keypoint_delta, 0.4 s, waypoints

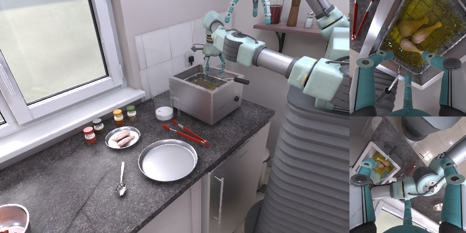R 264 179 901, 0 100 0, -49 0 -87, 142, tips 0 -82 147, 71 41 147, -71 41 147. L 159 465 1105, -1 100 1, -36 -1 93, 68, tips 0 42 146, 37 -21 146, -36 -20 146. Camera 1613, -3 55 83, 100 6 0

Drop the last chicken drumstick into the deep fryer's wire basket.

R499500499501500501501501501 L454464420490499530512499471t500516500i513492500m486491500
